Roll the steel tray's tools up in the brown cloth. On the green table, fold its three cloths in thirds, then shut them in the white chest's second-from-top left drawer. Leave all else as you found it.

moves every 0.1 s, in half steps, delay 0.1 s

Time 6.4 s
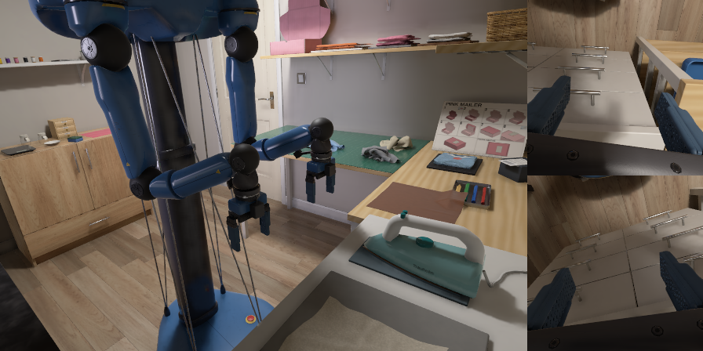C521 R486616430500600500573500568094e414579456 L544614491500600500573500568094e481580534

R500500500 B501516502
B501522503
L505502503 B502527503
B503533504
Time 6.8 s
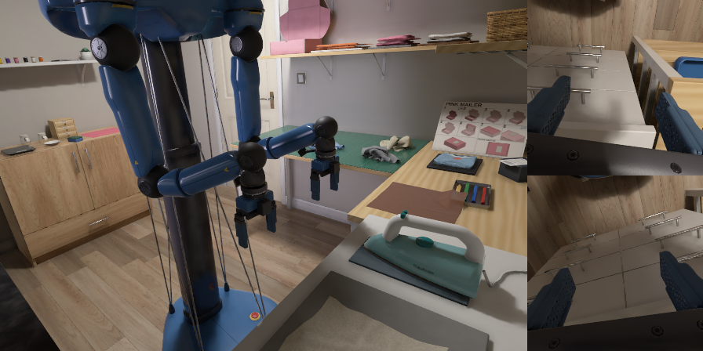C521 R492616435500600500573500568094e418579459 L550614496500600500573500568094e485580538

B503538505
B503542505
B503546505
B503551506
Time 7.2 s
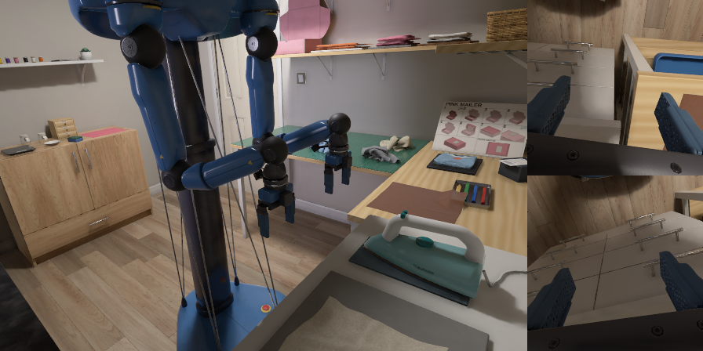C521 R507616447500600500572500569094e432579469 L564614509500600500572500569094e498580549

B503554507
B504557507
B504559507
B504560507
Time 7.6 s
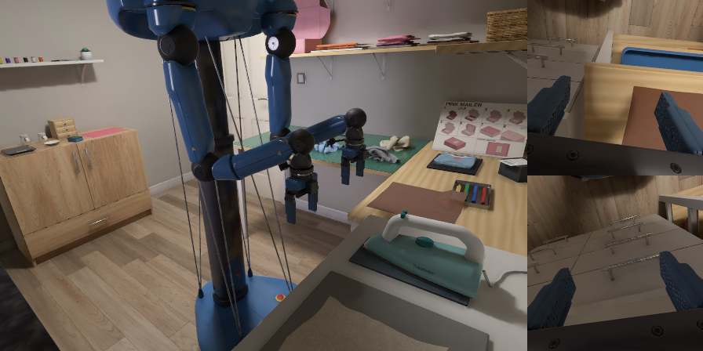C521 R530616466500600500570500571094e457579489 L585614530500600500570500571094e520580570

B504560507
B504561507
B504561507
B504560507
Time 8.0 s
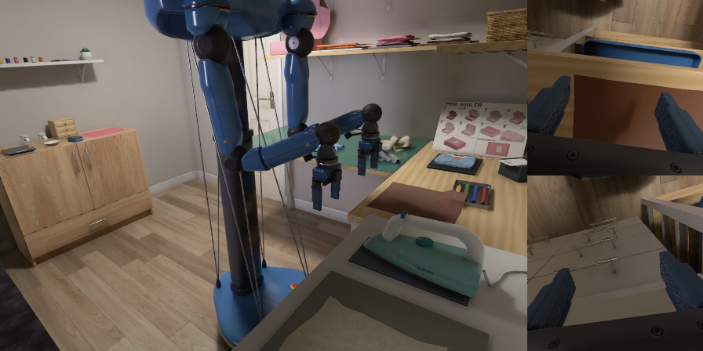C521 R549616483500600500569500572094e473579502 L603614548500600500569500572094e535580584

B504558507
B503555507
B503552507
B503549506
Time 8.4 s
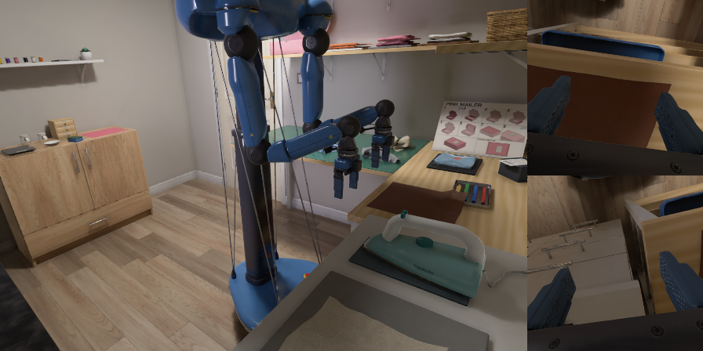C521 R572616504500600500567500574094e497579523 L624615570500600500567500574094e557580607

B503545505
B503540505
B503535504
B502530504
